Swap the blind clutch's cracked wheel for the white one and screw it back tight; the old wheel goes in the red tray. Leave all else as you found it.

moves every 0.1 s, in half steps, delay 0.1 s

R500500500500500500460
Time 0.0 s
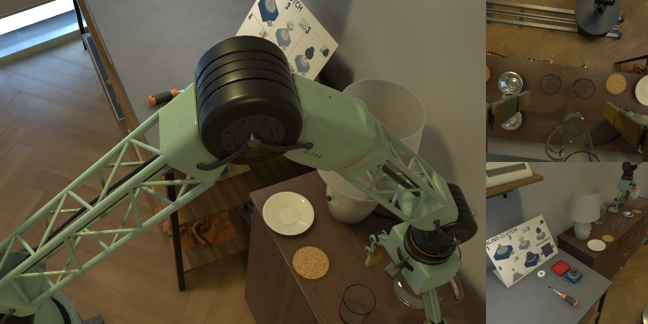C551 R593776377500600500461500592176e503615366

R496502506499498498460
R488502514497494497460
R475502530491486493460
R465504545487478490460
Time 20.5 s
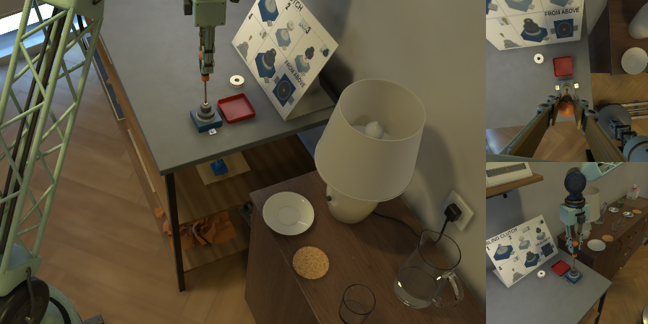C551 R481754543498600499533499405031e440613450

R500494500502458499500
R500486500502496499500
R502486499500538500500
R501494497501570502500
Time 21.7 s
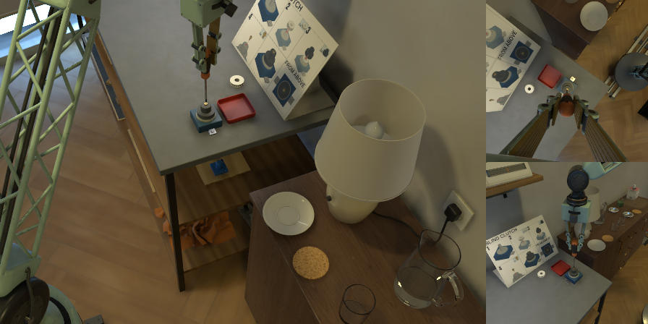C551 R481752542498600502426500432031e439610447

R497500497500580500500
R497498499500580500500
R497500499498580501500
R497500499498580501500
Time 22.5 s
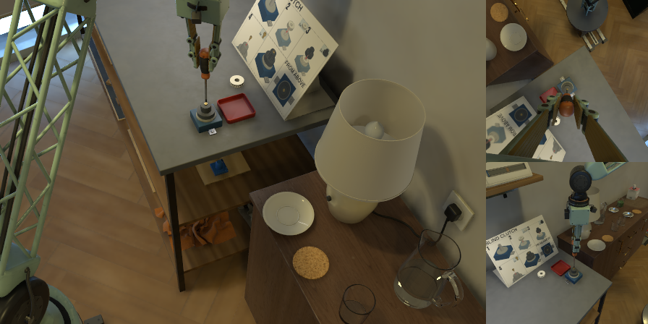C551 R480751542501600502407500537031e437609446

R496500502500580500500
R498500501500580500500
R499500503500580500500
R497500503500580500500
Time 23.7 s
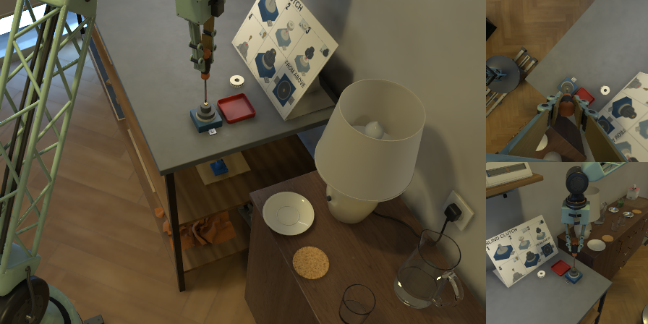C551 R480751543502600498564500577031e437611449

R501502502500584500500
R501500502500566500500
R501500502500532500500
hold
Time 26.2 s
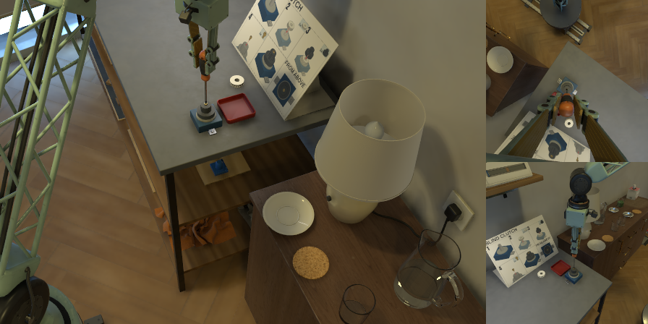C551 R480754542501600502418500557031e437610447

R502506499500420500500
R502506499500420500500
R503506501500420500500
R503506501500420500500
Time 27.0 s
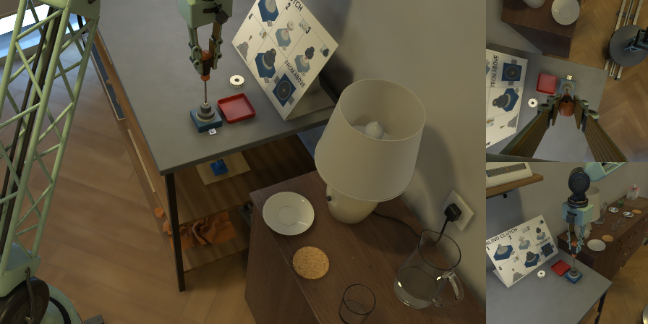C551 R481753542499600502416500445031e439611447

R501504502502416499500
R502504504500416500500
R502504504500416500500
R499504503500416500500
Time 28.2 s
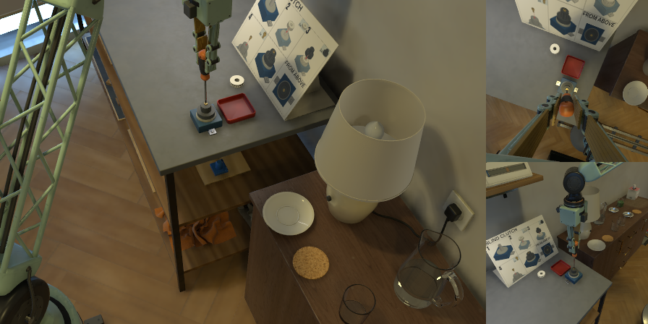C551 R481752543498600498559500419031e439613450

R503498497500580500500
R500500496501582502500
R498500496500584500500
R499500498500584500500
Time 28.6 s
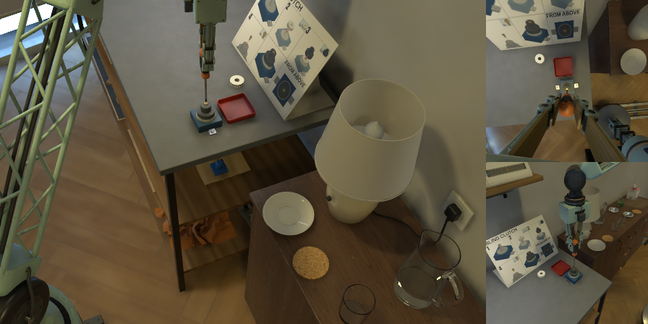C551 R482751543497600500510500401031e440612448

R497500497500582500500
R498498496500582500500
R499498498500582500500
R499498498500580500500
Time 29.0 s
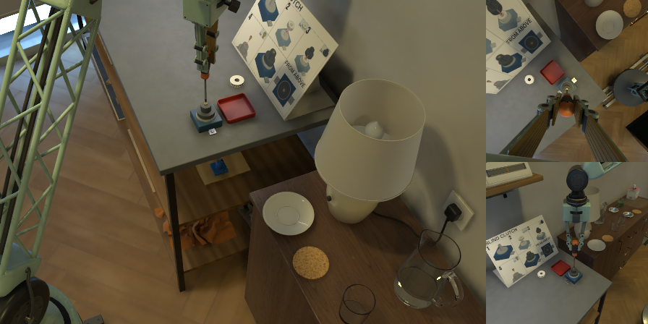C551 R481751542498600502451500413031e439611447

R497500497500578500500
R495500498500580500500
R497500499500580500500
R498500501498580501500
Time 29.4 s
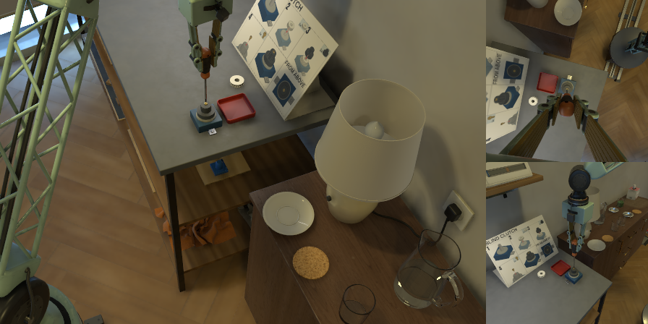C551 R481751542499600503410500456031e438609446

R498498501498580501500
R498500501500580500500
R497500499500582500500
R496500500500582500500
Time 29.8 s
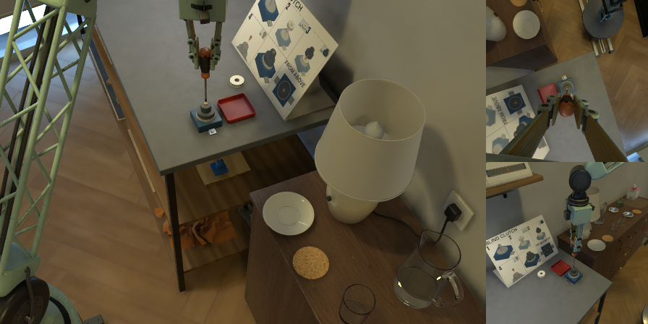C551 R480751542501600502402500521031e437609446

R496498502500580500500
R497500503500580500500
R499500503500580500500
R499500503500580500500
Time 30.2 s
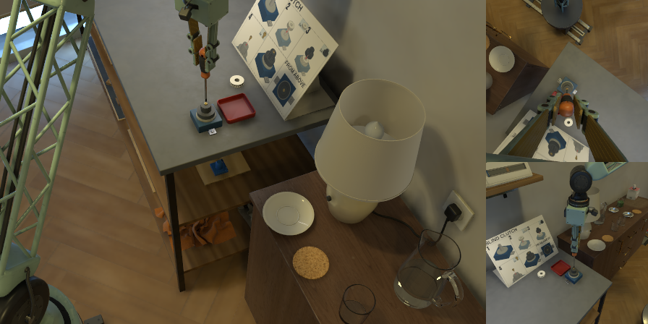C551 R480751542502600502426500567031e436609446

R499498503500580500500
R497500503500580500500
R499500503500580500500
R499500503500580500500
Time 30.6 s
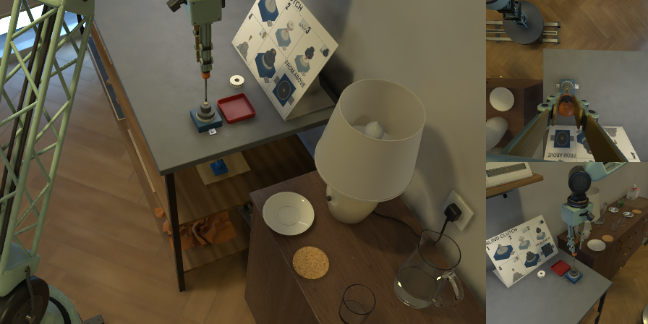C551 R479751543502600500484500599031e436610448

R501500502500580500500
R502500504500582500500
R502498504500584500500
R502498504500584500500
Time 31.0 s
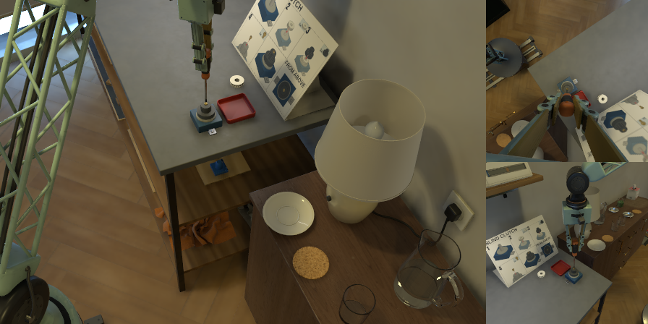C551 R480751543502600498543500590031e436611449

R501500502500584500500
R503502501500574500500
R503500501500542500500
R500500500
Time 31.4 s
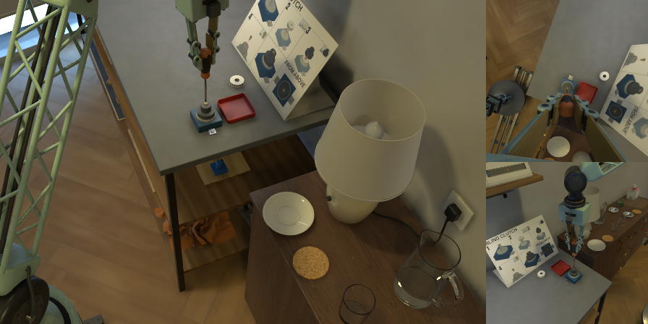C551 R480751544501600497584501554031e437612450

hold
R500500500502500499500
hold
hold
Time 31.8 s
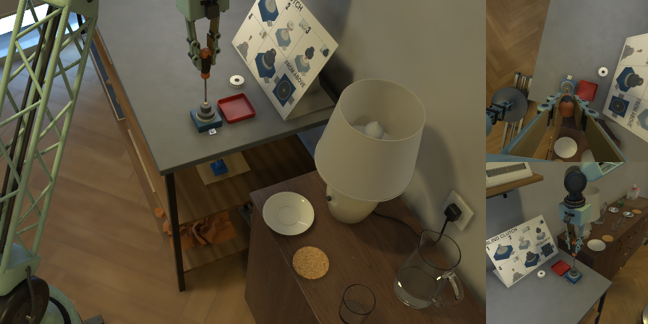C551 R480751544501600498585500552031e437612450

R500512500
R500522500498496501500
R500520500498466501500
R499508498500432500500
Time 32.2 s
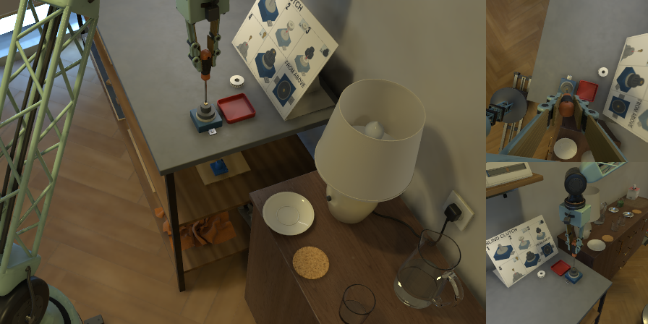C551 R480753544501600498583501555031e438613451

R498508496500418500500
R498508496499416498500
R499508498499416498500
R499508498499416498500
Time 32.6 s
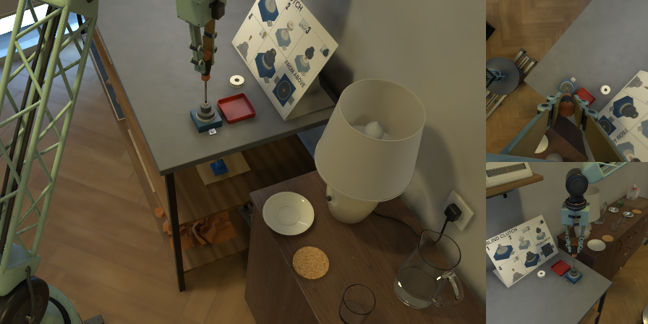C551 R480753543502600499538500592031e437611449

R501508497499418498500
R501506497500418500500
R501506497500416500500
R501506497499418498500
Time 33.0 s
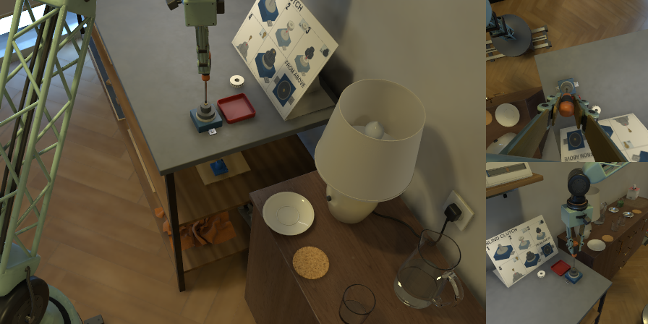C551 R480753543502600501479500598031e437611448

R501506497499420498500
R501506497499420498500
R504506498500420500500
R504506498499420498500
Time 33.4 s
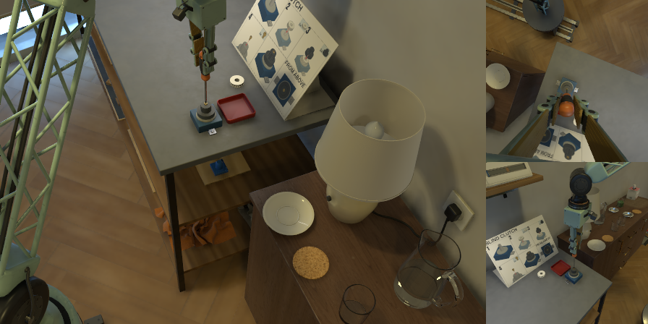C551 R480753542502600502434500575031e436610447

R504506498499420498500
R503506501499420498500
R504506500499420498500
R504506498499420498500
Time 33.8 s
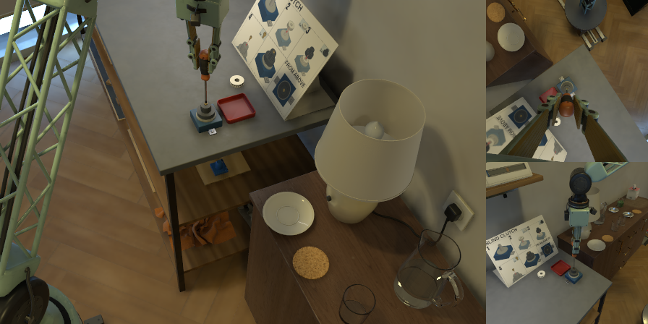C551 R480753542500600502402500518031e438610447

R504506500499420498500
R504506500500420500500
R504506500500418500500
R503506501501416497500
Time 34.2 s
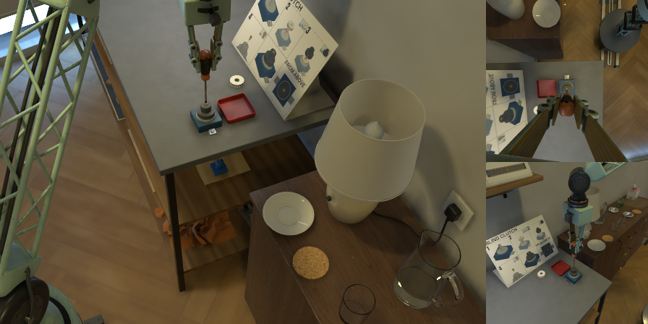C551 R481753542499600502405499468031e439611447

R501506502501416497500
R503506503501416497500
R503506503502418499500
R503506503502418499500
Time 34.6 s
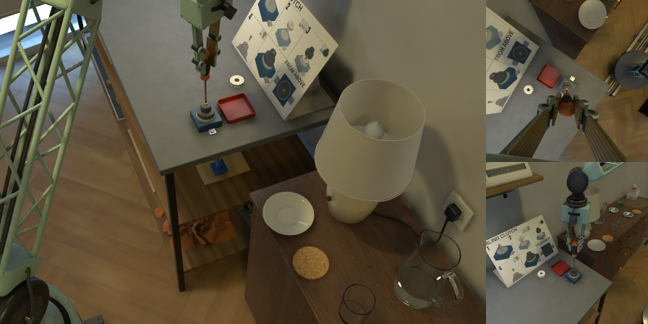C551 R481753542497600501447499415031e440612448

R502506504501416497500
R502506504501416497500
R500506504501418497500
R499506503502416499500
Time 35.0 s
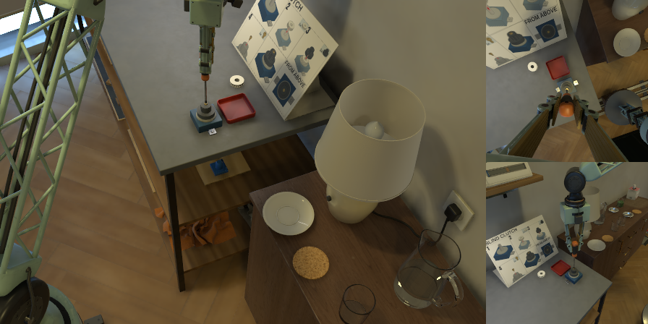C551 R482753543496600499505500400031e440613450

R499506503502414499500
R501500502502434499500
R501490502502470499500
R503484501502514499500
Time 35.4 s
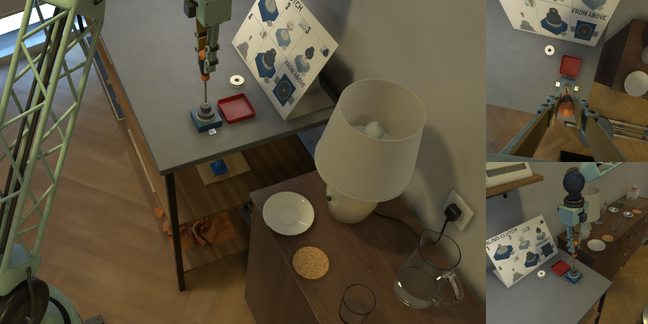C551 R481753543497600498554500416031e440613450

R502486499502554499500
R501496497502578499500
R501502497500584500500
R498500496498582501500
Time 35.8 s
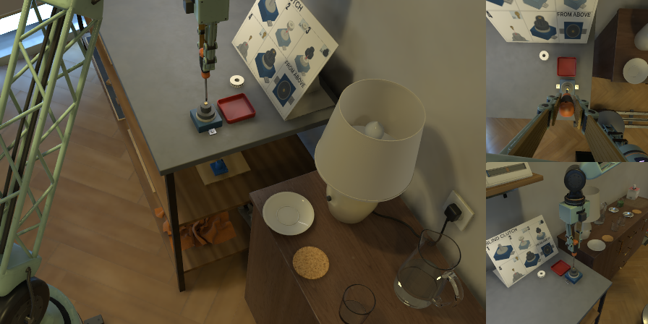C551 R482751543498600500515501401031e439612448

R498500496498582501500
R498500496500584500500
R499500498500582500500
R499498498500580500500
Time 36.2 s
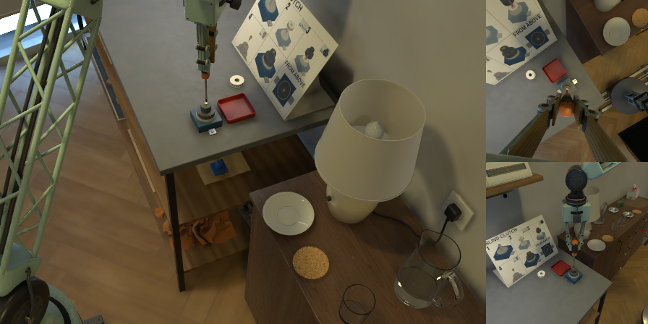C551 R482752542498600501455500410031e439611447

R497498499500580500500
R497498497500580500500
R497500499500580500500
R497500499500580500500
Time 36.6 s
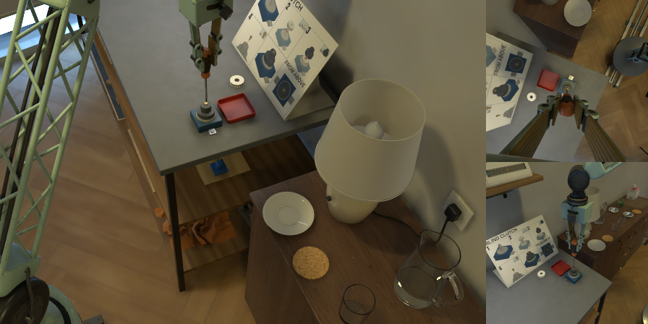C551 R481751542499600503413500451031e438610446

R497500499500580500500
R497498499500582500500
R498500501500580500500
R498500501500580500500
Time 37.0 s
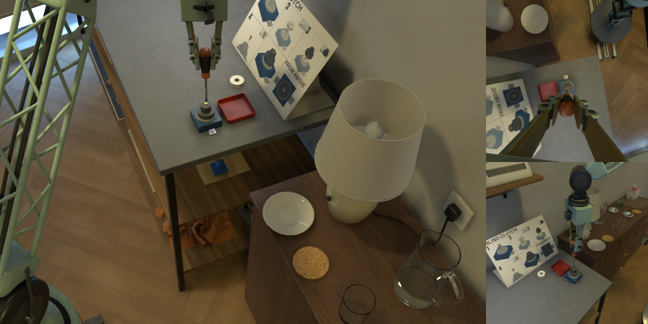C551 R481751542501600503400500509031e437609446

R496500502500580500500
R496500502500580500500
R496500502500580500500
R499500503500582500500
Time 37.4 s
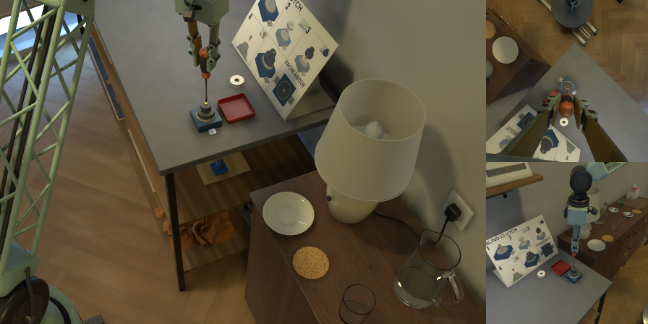C551 R480751542502600502422500563031e436609447

R499498503500580500500
R499498503500580500500
R499500503500580500500
R499500503500580500500
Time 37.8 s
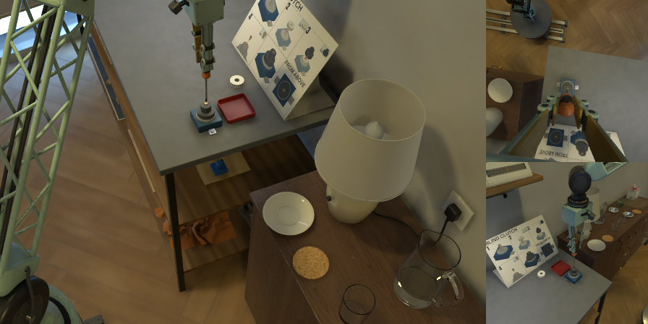C551 R480751543503600501464501593031e436610447

R499500503500582500500
R501500502500584500500
R502500504500584500500
R502500504500584500500
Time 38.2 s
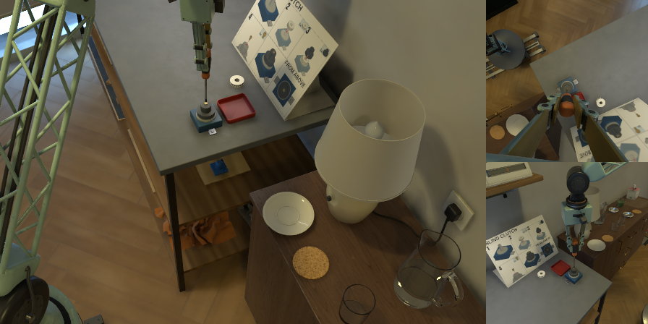C551 R480751543503600498532501595031e436611449

R502500504502584499500
R503500501502584499500
R503500501500578500500
R503500501501548502500
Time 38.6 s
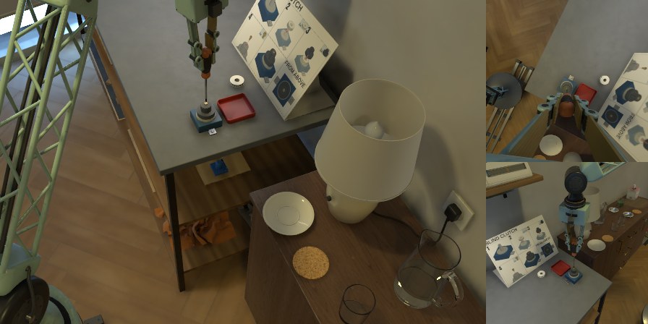C551 R480751544502600498576500565031e437612450

R501500502500518500500
hold
hold
R499504498
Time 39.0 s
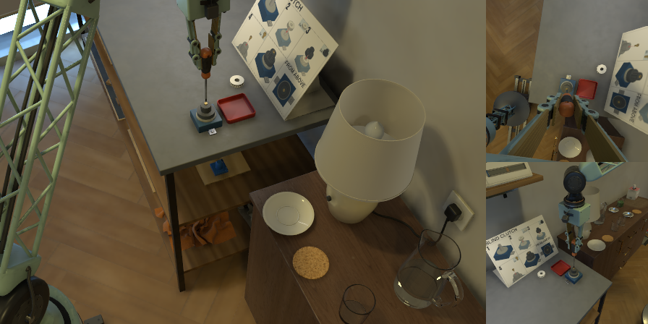C551 R480751544501600497589500546031e437612450

R499508498
R499512498
R499514498500494500500
R497510499500466500500
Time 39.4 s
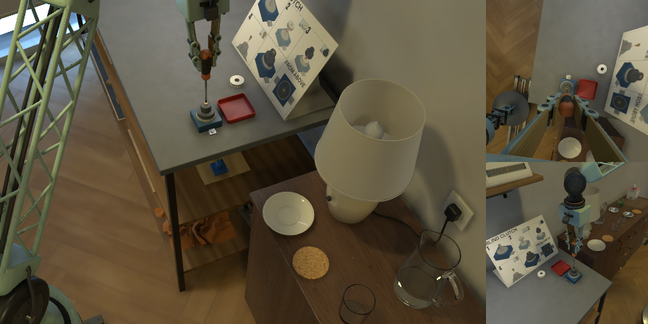C551 R480753544501600497589500547031e437613451

R497508499500436500500
R497508499500420500500
R499508498500416500500
R499508498500414500500
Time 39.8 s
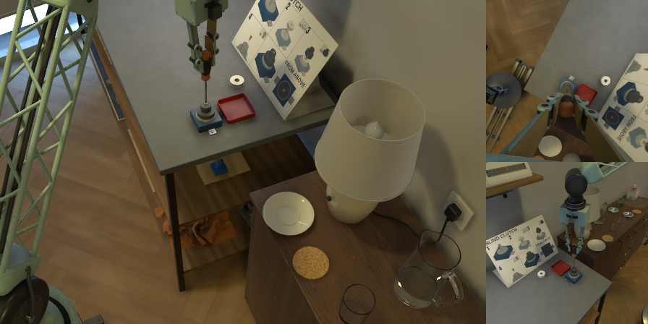C551 R480753544502600498558500581031e437612450

R499508498500416500500
R499508498500418500500
R501508497500418500500
R501508497500418500500
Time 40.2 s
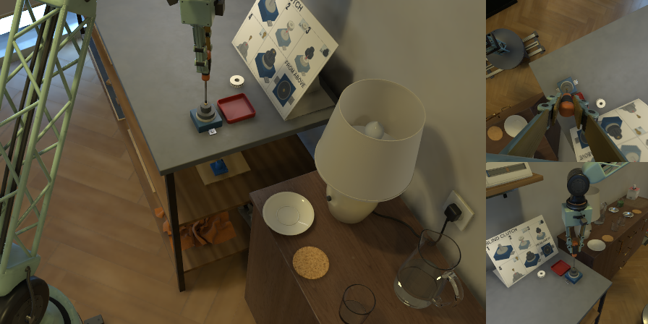C551 R480753543503600500501500600031e436611449

R501506497499420498500
R499506498501418497500
R501506497499418498500
R502506499500418500500
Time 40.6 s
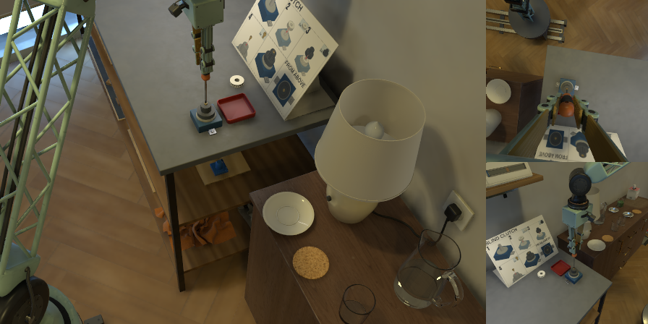C551 R480753542503600502445500583031e436610447

R502506499500418500500
R502506499500418500500
R502506499500420500500
R503506501500420500500
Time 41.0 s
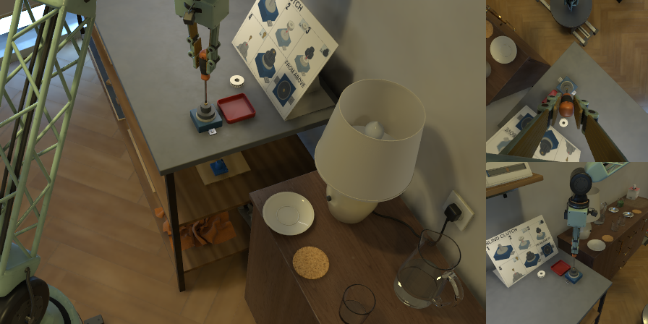C551 R480753542501600503407500537031e437610447

R502506499502418499500
R502506499502418499500
R504506500500418500500
R503506501500418500500
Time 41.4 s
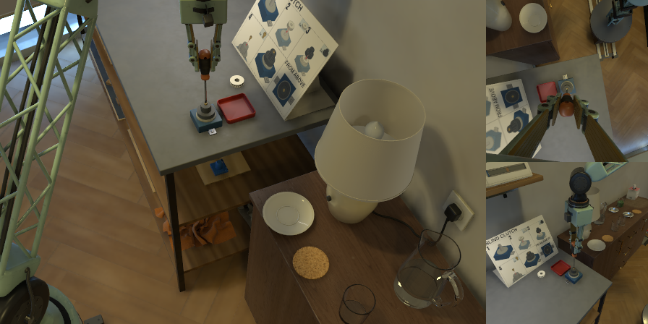C551 R480753542500600503401500486031e438610447

R503506501500420500500
R502506499502420499500
R503506501500418500500
R501506502500418500500
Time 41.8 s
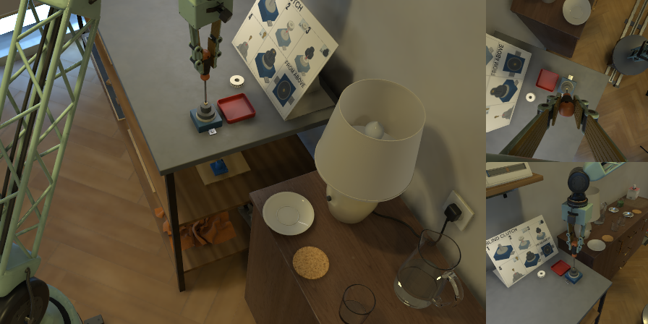C551 R481753542497600502431500428031e439611448

R501506502502416499500
R501506502502416499500
R502506504500416500500
R502506504500414500500
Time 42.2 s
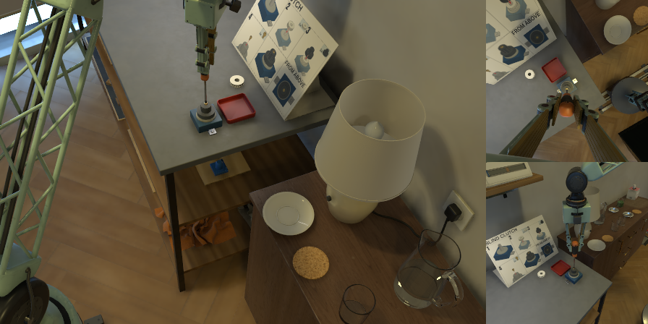C551 R481753543497600501477500403031e440612448

R499506503502414499500
R498506501502416499500
R499504503502422499500
R501496502500450500500
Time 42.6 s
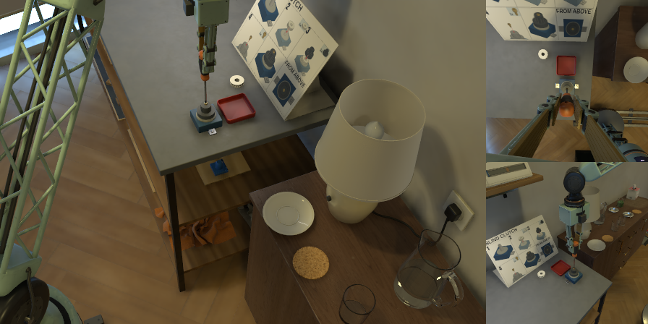C551 R481753543497600499538500407031e440613450

R500486500502486499500
R502486499502530499500
R501492497500564500500
R501500497501580502500
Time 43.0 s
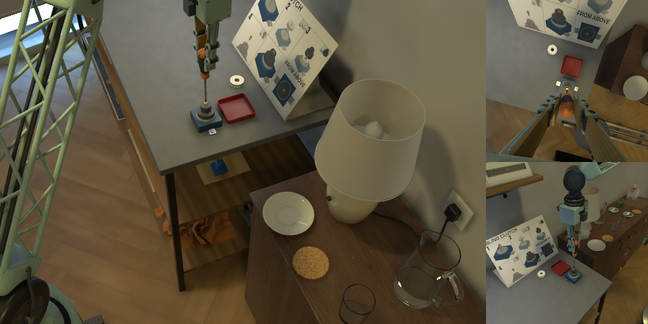C551 R481751543498600499543500410031e439612449

R499500498498582501500
R499498498500582500500
R499500498500582500500
R498500496500582500500
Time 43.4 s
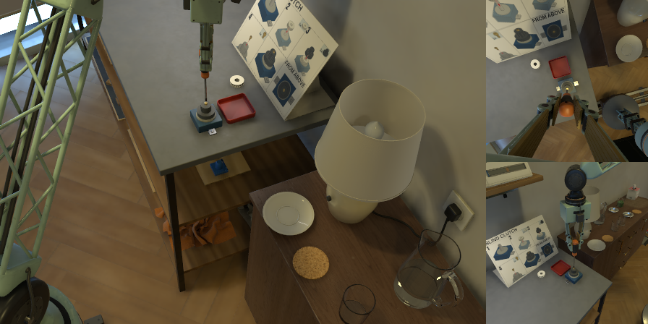C551 R481751543497600501484500401031e439611448

R499498498500582500500
R499500498500584500500
R497498497500582500500
R497498499500580500500
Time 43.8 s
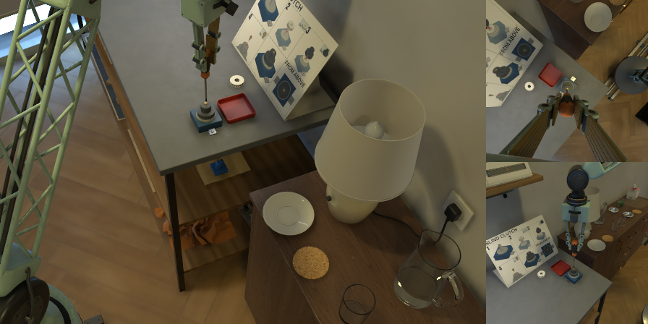C551 R481751542498600502429500429031e438610446

R497500499500580500500
R498500501500580500500
R497500499500580500500
R497498499500580500500
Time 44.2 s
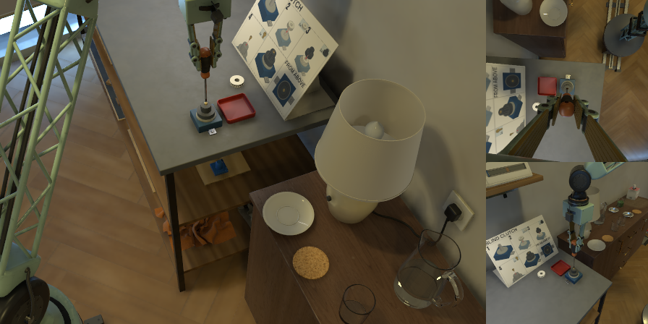C551 R480751542500600503402500481031e437609446

R498500501500580500500
R498500501500580500500
R498500501500580500500
R498500501500578500500
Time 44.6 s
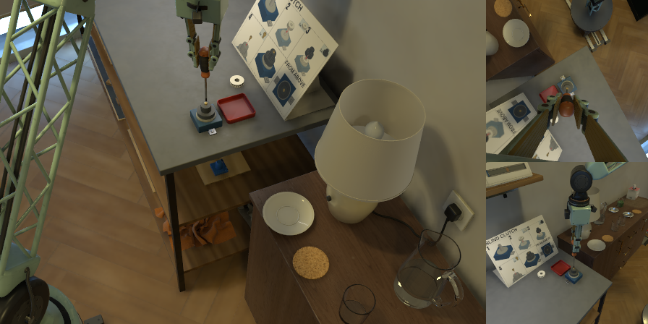C551 R480751542501600503405500532031e436609446

R499500503500580500500
R499500503500580500500
R499500503500580500500
R499498503500578500500
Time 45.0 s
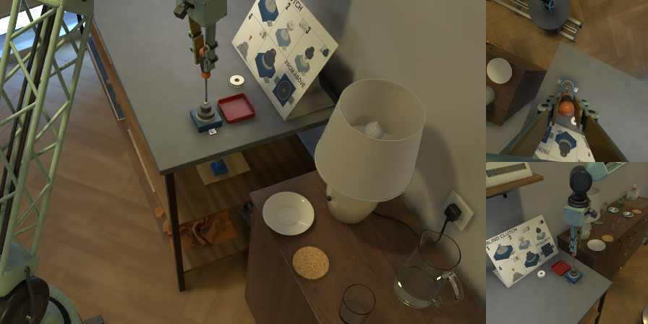C551 R480751543503600501445500584031e436609447

R499500503500578500500
R499500503501580502500
R499500503500582500500
R501500502500584500500
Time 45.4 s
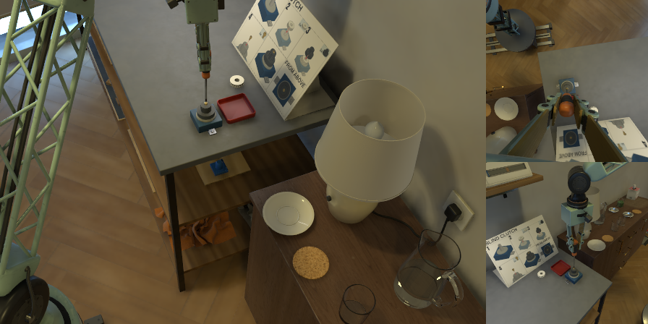C551 R480751543503600500501500600031e436610448

R501500502500582500500
R503498501502582499500
R501498502500584500500
R501500502500584500500
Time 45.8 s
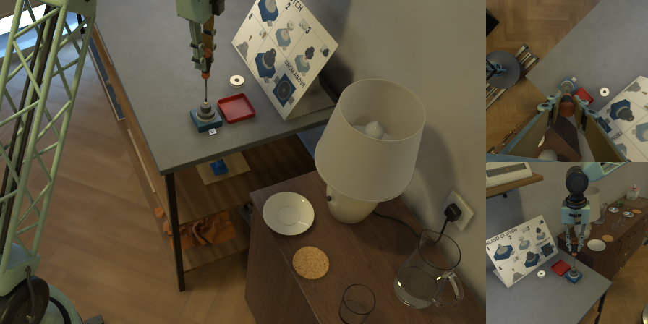C551 R480751543503600498559500581031e436611449

R503502501500574500500
R503500501500542500500
hold
R498500501
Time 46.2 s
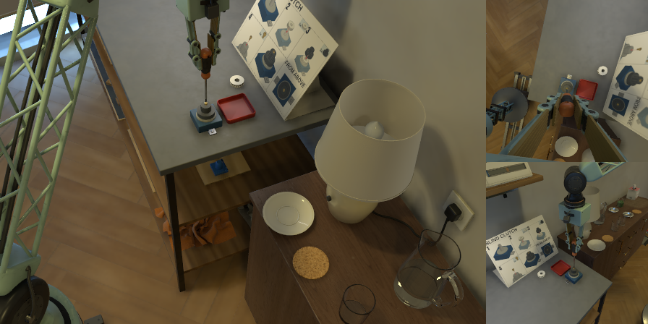C551 R480751544501600497587500550031e437612450

R500500500500500500500
R500504500
R498514501
R498520501500490500500
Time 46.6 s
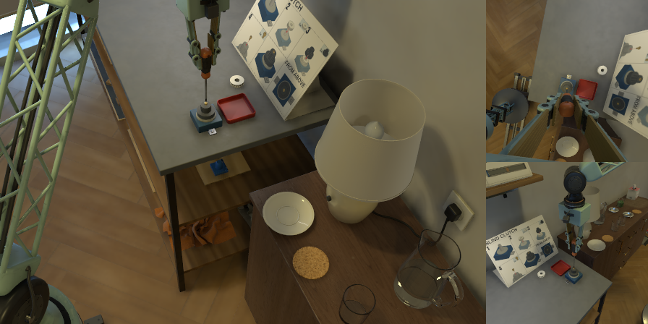C551 R480751544501600497587500550031e437612450

R497514499499460498500
R497508497499430498500
R497508497500416500500
R501508497498412501500
